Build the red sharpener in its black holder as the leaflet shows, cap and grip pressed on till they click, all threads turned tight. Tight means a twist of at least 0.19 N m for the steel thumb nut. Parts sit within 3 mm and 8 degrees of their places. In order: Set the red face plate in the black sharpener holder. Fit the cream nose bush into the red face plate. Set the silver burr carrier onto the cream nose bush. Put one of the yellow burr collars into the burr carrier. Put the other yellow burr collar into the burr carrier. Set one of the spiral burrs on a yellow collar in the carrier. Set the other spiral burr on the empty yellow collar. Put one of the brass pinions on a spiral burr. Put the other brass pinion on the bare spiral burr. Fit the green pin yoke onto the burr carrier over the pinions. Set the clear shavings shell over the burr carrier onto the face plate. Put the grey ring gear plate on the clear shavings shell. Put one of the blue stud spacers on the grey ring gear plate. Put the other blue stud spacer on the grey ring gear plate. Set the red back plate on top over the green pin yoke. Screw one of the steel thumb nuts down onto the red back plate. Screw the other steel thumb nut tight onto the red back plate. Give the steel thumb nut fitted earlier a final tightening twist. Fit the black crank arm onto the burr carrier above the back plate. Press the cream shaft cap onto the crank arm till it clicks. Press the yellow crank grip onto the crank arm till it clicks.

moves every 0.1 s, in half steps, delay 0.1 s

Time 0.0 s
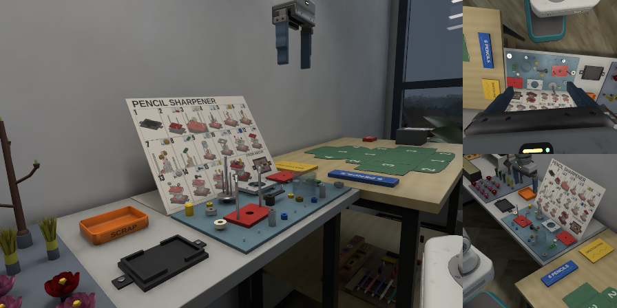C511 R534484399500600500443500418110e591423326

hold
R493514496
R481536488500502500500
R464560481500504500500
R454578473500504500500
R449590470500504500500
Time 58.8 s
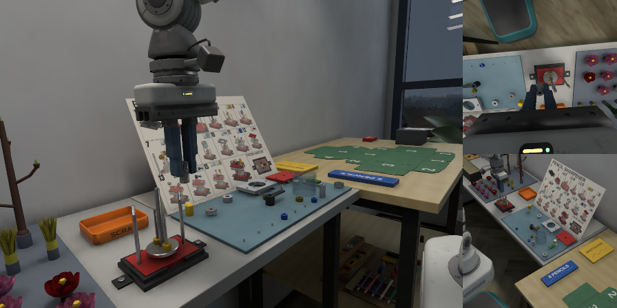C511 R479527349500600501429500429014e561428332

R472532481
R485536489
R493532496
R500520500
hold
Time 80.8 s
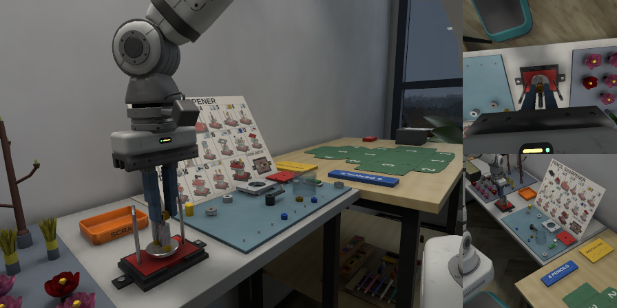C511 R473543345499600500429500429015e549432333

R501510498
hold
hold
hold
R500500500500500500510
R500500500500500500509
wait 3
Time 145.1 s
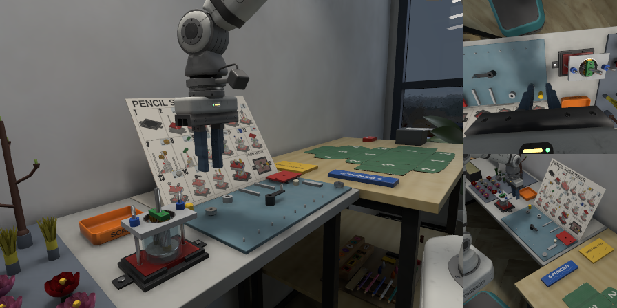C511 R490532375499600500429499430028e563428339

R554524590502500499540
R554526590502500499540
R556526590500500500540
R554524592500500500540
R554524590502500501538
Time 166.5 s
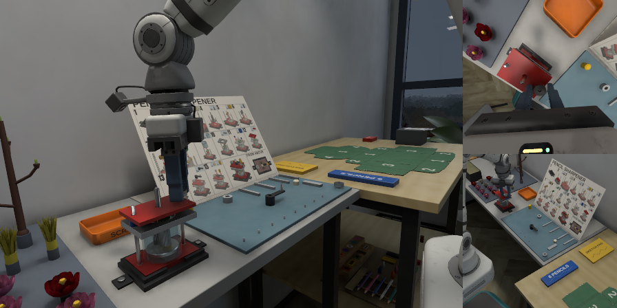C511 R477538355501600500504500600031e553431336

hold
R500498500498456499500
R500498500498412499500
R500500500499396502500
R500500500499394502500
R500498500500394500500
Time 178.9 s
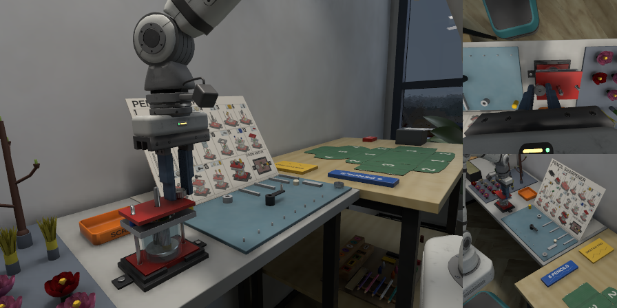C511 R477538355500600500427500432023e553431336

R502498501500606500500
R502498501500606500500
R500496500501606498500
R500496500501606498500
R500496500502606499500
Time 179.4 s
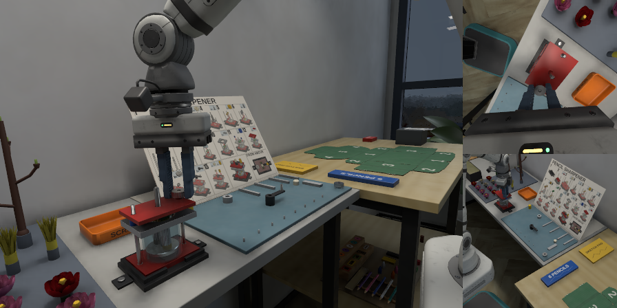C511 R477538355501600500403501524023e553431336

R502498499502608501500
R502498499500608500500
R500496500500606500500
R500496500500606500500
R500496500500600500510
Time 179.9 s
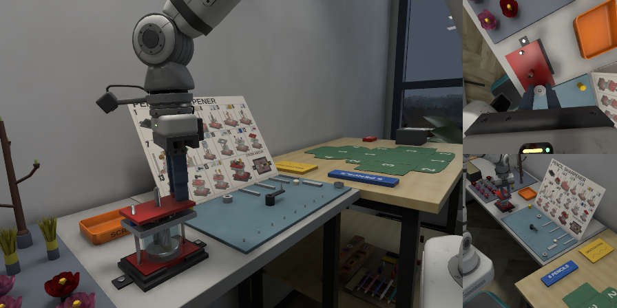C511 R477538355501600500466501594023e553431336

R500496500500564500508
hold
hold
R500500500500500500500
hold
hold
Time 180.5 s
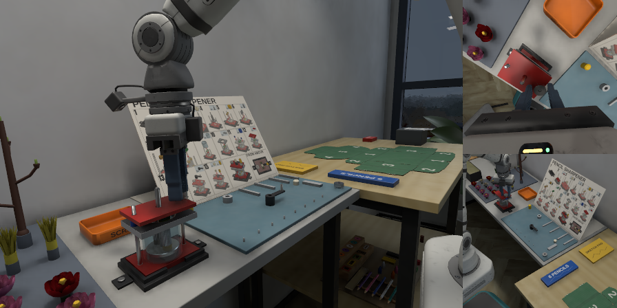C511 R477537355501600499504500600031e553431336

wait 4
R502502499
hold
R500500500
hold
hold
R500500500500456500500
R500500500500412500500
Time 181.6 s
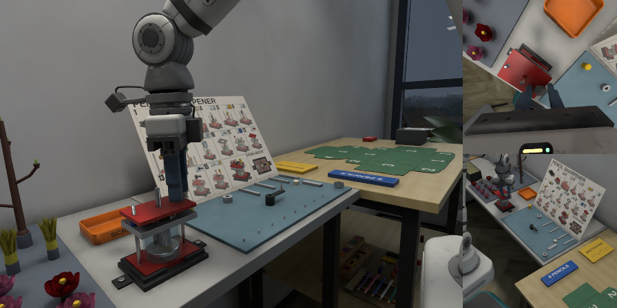C511 R477538355501600499504500600031e553431336

R500500500499394502500
R500500500498394501500
R502500501498394499500
R500500500500394500500
R500500500500394500500
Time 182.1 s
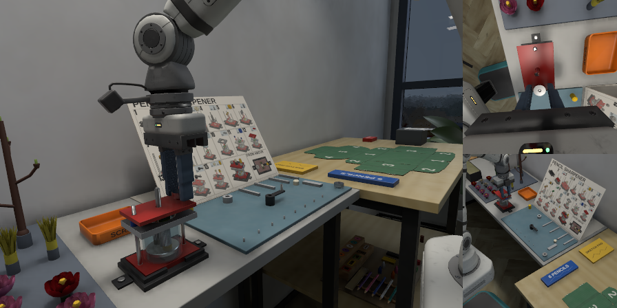C511 R477538355501600500424501565031e553431336

R500500500499394502500
R500500500498394501500
R500498500498394499500
R500500500500392500500
R500500500500392500500
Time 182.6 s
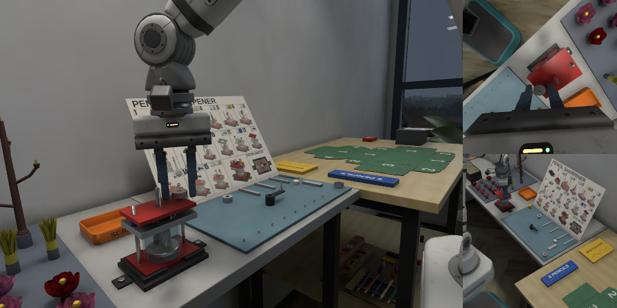C511 R477538355500600500404500472031e553431336

R500500500500394500500
R500500500498394499500
R501500498498394499500
R500498500499394502500
R500498500499394502500
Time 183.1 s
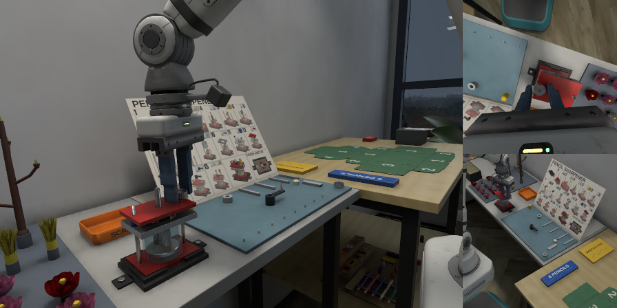C511 R477538355500600499470499404031e553431336

R502500501500394500500
R500500500500394500500
R500500500500392500500
R500500500498392499500
R500500500498394499500
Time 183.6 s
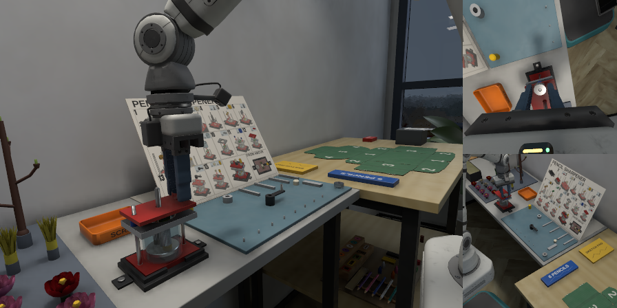C511 R477538355500600499564499423031e553431336

R500500500499394502500
R502498501499394502500
R502498501500394500500
R500500500500400500500
R498500499500436500500
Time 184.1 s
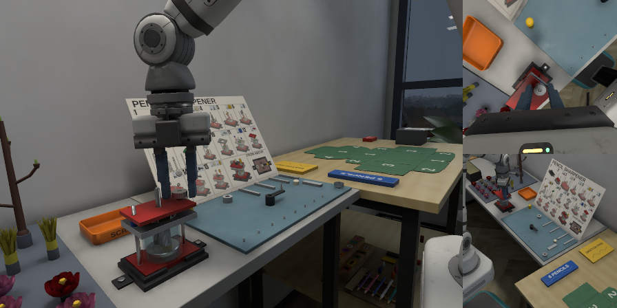C511 R477538355501600499599499510031e553431336

R500500500
hold
R500500500500500500469
hold
hold
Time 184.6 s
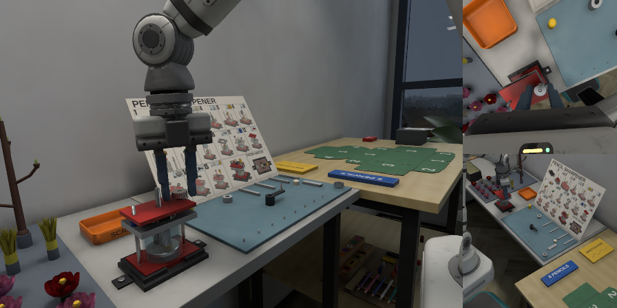C511 R477538355501600500592499538031e553431336

hold
hold
hold
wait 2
R501500498500544500500
R501500498500588500500
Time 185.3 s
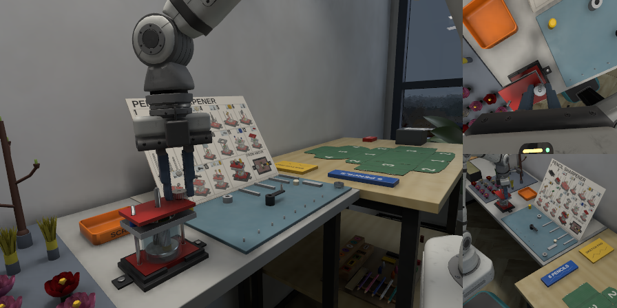C511 R477538355501600500594499535023e553431336

R500498500500606500500
R500498500500606500500
R500498500502606501500
R500498500502606501500
R500498500500608500500
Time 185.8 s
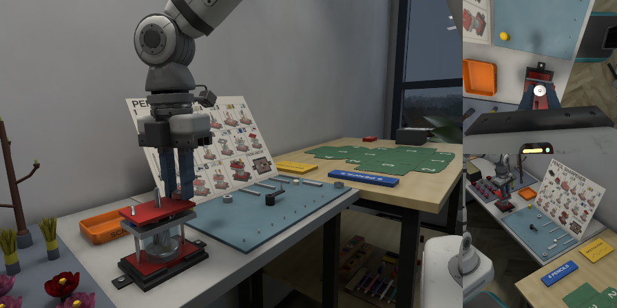C511 R477538355500600499582499442023e553431336

R500498500500608500500
R500498500502606499500
R500498500502606499500
R500500500500606500500
R500500500500606500500
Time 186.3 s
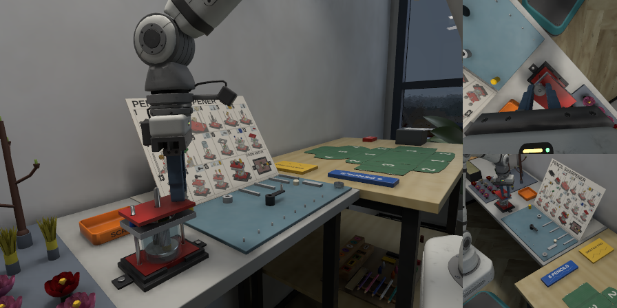C511 R477538355500600499497499400023e553431336

R500498500502608499500
R499498502502608499500
R499498502502606499500
R499498502502606499500
R500500500502606501500
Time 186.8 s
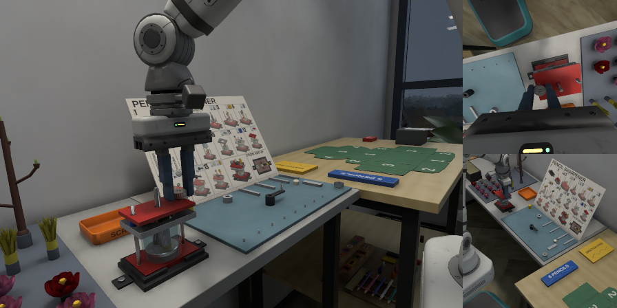C511 R477538355500600500415500448023e553431336

R502500501500606500500
R502498501501606498500
R500498500501608498500
R500498500502608499500
R502498501501606498500
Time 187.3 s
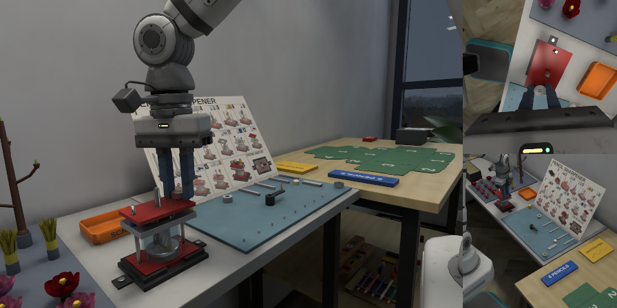C511 R477538355500600500410500543023e553431336

R502498501500606500500
R500498500500606500500
R500498500500606500500
R500498500501600498510
R500498500500564500508
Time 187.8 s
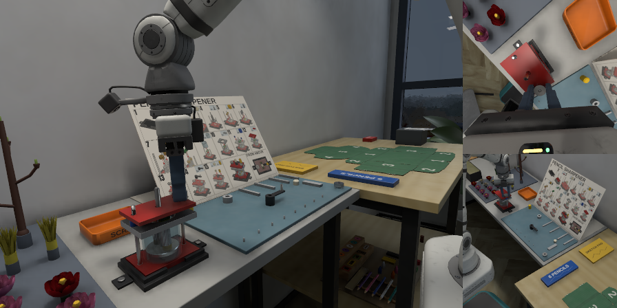C511 R477538355501600499485501599023e553431336

R500498500500524500500
hold
hold
hold
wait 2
R502500501500454500500
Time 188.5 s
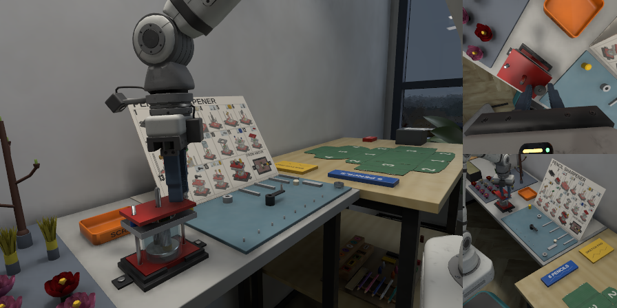C511 R477538355501600499504501600031e553431336

R502500501500410500500
R501500498499392502500
R501500498499390502500
R500500500500390500500
R500500500498390499500
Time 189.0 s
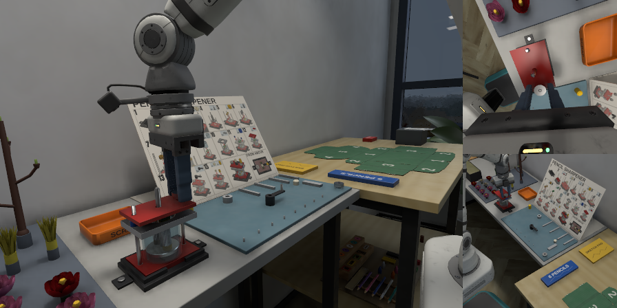C511 R477538355500600500436500577031e553430336

R500500500498390499500
R502500501500392500500
R500500500500392500500
R500500500498390499500
R500500500498390499500
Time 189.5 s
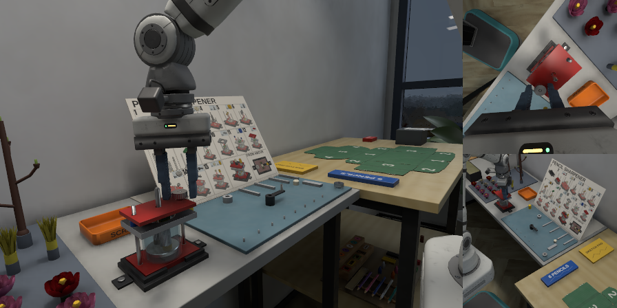C511 R477538355500600500401500487031e553431336

R500498500498390501500
R500498500499390502500
R500500500500390500500
R500500500500390500500
R500500500498390499500
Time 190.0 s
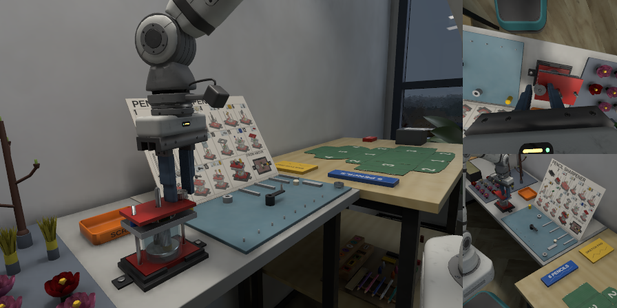C511 R477538355500600500459500409031e553430336

R502500501498392499500
R500500500499392502500
R500500500499390502500
R500498500500398500500
R500500500500436500500
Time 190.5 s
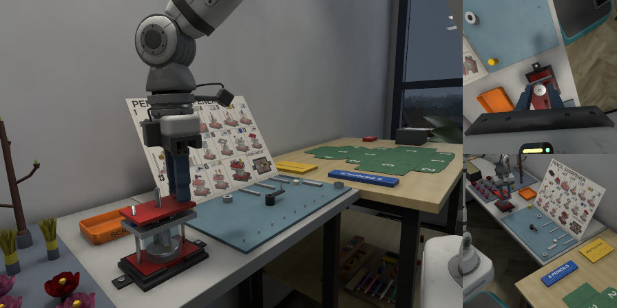C511 R477538355500600499556499417031e553430336

R500500500500476500500
hold
R500500500500500500469
R500500500
hold
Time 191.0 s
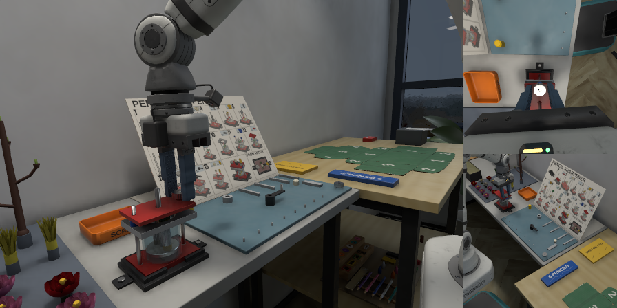C511 R477538355500600499578499437031e553431336

hold
hold
hold
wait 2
R500498500500546500500
R500498500500590500500
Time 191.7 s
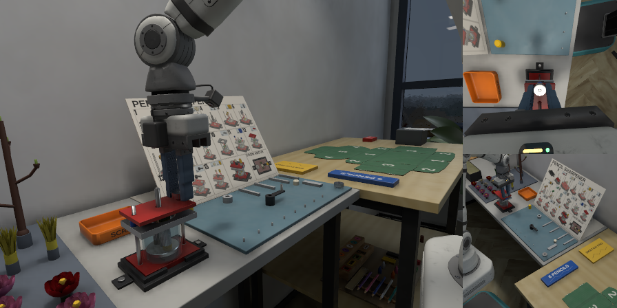C511 R477538355500600499575499434023e553431336

R500498500500608500500
R500498500502610501500
R500498500502610499500
R500498500501610498500
R500498500500610500500
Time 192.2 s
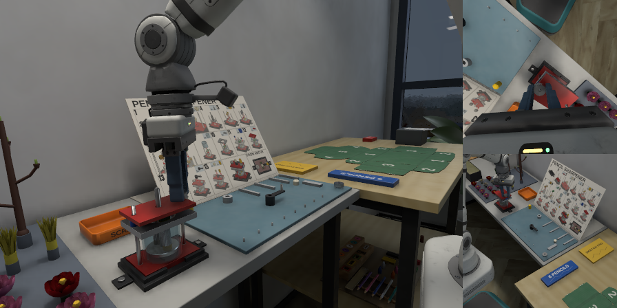C511 R477538355500600499485500401023e553431336

R500498500502610501500
R500498500501608498500
R500498500501608498500
R502500501502610501500
R502500501502610499500
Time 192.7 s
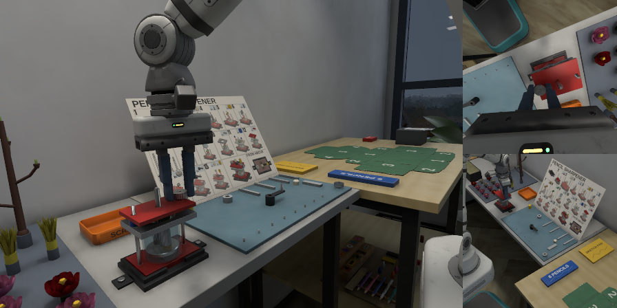C511 R477538355500600499408500460023e553431336

R500498500501610498500
R500498500501610498500
R500498500501610498500
R502498501502610499500
R502498501502610499500
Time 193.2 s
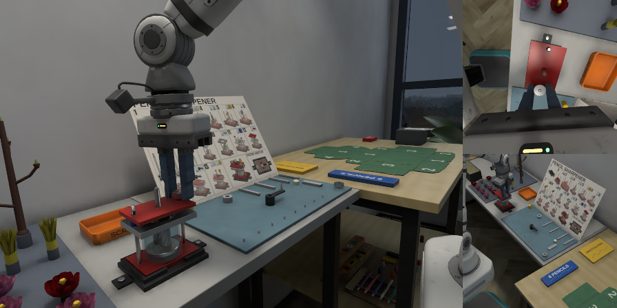C511 R477538355500600500418501557023e553431336

R501498498500610500500
R500498500500610500500
R500498500500602500510
R500498500500564500508
R500498500500524500500
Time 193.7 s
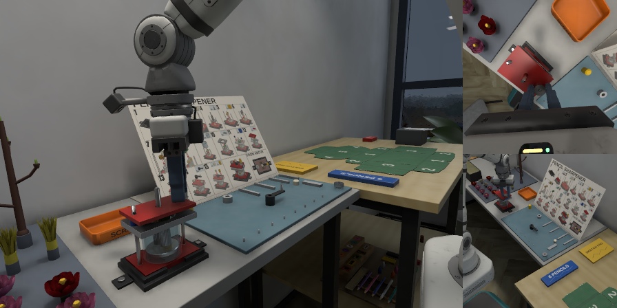C511 R477538355500600500499500600027e553431336

hold
hold
hold
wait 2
R507478504
R515458511500498500506
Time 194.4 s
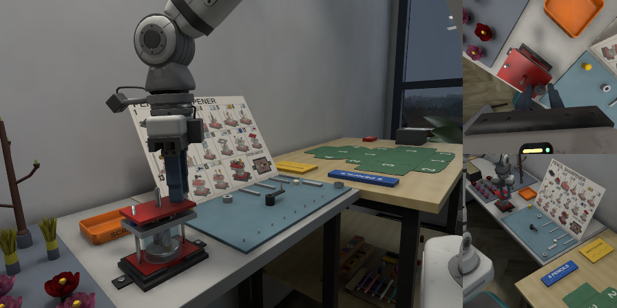C511 R477538355500600499504501600031e553431336

R536466528500482500500
R554488544500466500500
R570506557500454500500
R581516562500450500500
R583522565501450498500
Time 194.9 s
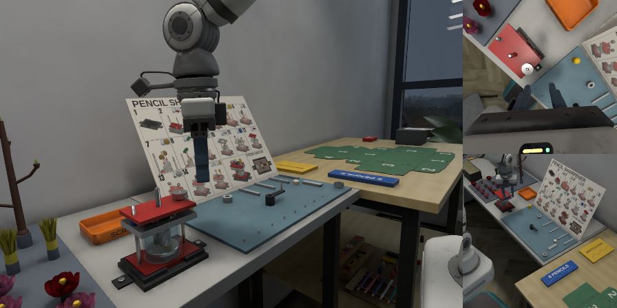C511 R488533363500600500482500598037e563427336

R582522567501450498500
R582522567500450500500
R585522566502450501500
R585522566502450501500
R583522565500448500500
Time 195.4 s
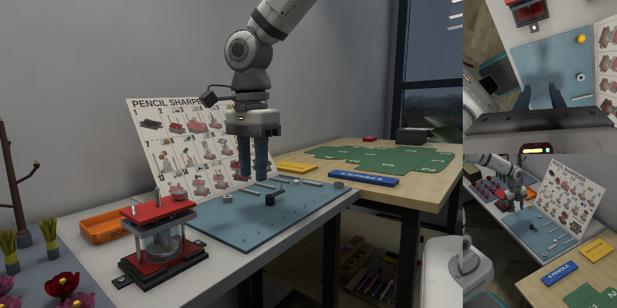C511 R511539381500600500440500580037e572425339

R582522567501450498500
R582522567502450499500
R584522567501450498500
R584522567500450500500
R582522567500450500500
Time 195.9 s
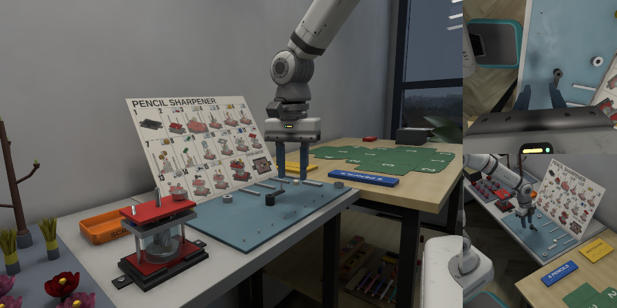C511 R534545398500600500410500544037e577425344

R582522567502450499500
R584522567502450499500
R582522567501450498500
R575522563501454498500
R567520556502460499500
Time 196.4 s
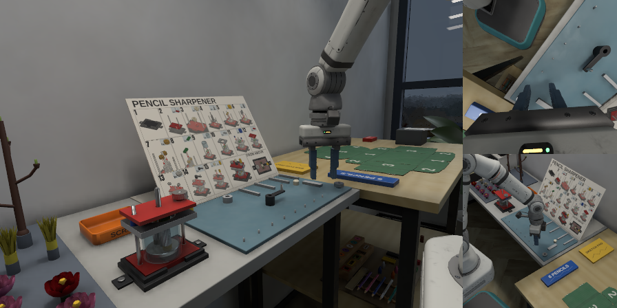C511 R556551415499600500400499499037e580427354

R550514540502470499500
R533508529501478498500
R516504515
R505502506500496500500
hold
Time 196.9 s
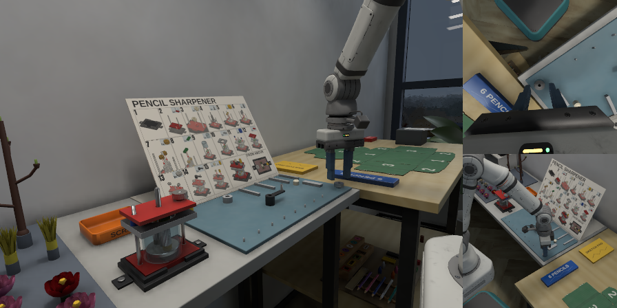C511 R568554425500600501403500475037e583429362

hold
hold
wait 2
R500512500
R500524500
R500528500
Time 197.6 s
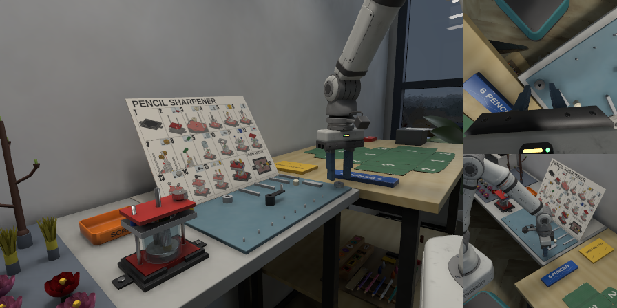C511 R568555425500600501403500474037e583430362

R500522500
hold
R500502500
hold
R500500500500502500463
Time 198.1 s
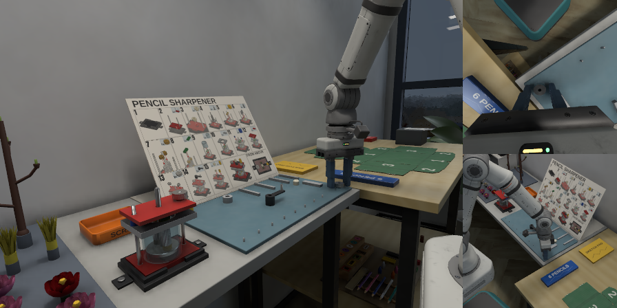C511 R568560425500600501403500474037e582431366

hold
R500500500500500500500
hold
hold
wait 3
R499480498
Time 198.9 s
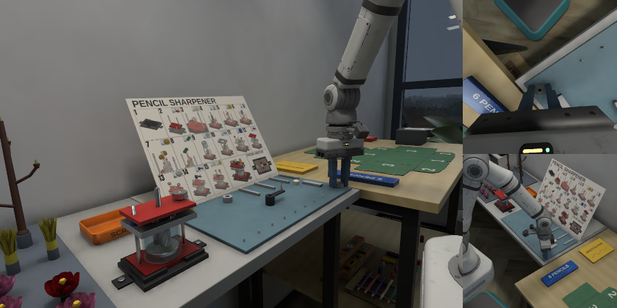C511 R568560425500600501403500475024e582431366

R492462493500498500500
R473454477500492500500
R452458460500482500500
R433466444500468500500
R425474437500458500500
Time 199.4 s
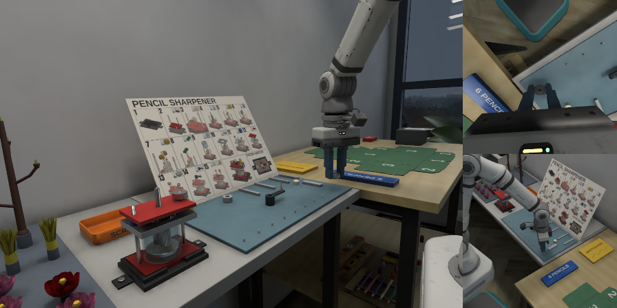C511 R562551420500600501405500468024e582428357

R420478434498456499500
R418478433498458501500
R419480431498458501500
R419480431499460502500
R417480431499460502500
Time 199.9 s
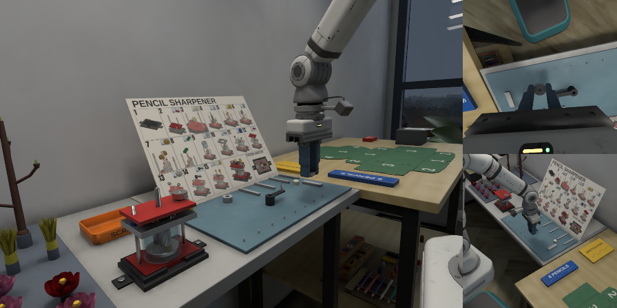C511 R541545403500600501424501435024e579425345

R417478431499460502500
R416478433498460499500
R416480433498460499500
R416480433498460501500
R419480431498460501500
